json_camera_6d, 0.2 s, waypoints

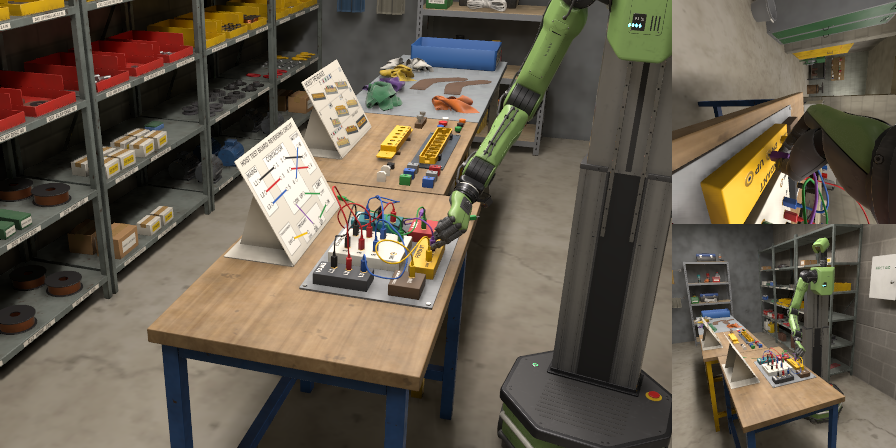R 248 47 1955, -72 65 22, 10 41 -91, 0, tips 14 37 123, 16 58 126, 7 45 63, -10 44 55. Base. Camera 1676, 1 -92 -40
{"arm": {"position": [0.248, 0.047, 1.955], "rotation": [0.683, 0.636, 0.358, 0.096, 0.409, -0.908], "gripper": 0.000, "thumb": [0.014, 0.037, 0.123], "index": [0.016, 0.058, 0.126], "middle": [0.007, 0.045, 0.063], "ring": [-0.010, 0.044, 0.055]}, "base": [0.000, 0.000, 0.000]}

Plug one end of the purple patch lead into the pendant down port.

{"arm": {"position": [0.248, 0.052, 1.962], "rotation": [0.683, 0.632, 0.366, 0.095, 0.419, -0.903], "gripper": 0.000, "thumb": [0.018, 0.065, 0.110], "index": [0.023, 0.025, 0.108], "middle": [0.007, 0.045, 0.063], "ring": [-0.010, 0.044, 0.055]}, "base": [0.000, 0.000, 0.000]}
